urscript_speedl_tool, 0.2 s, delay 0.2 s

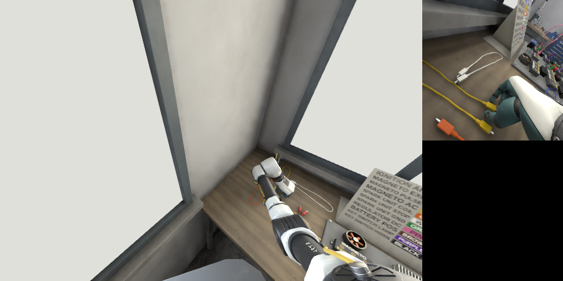R 401 723 439, 7 99 12, 85 1 -53, 11, tips 15 28 125, 15 65 126, 6 43 74, -10 40 66, -21 39 60. Base. Camera 738, 0 63 78, 100 0 0

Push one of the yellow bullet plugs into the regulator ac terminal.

speedl(in_tool([0.000, 0.000, 0.000, 0.00, 0.00, 0.00]), a=5)
rq_move(255)
set_thumb([0.000, 0.014, 0.000])
set_index([0.001, -0.020, 0.000])
set_middle([0.000, 0.000, 0.000])
set_ring([0.000, 0.000, 0.000])
set_little([0.000, 0.000, 0.000])
set_base([0.000, 0.000, 0.00])
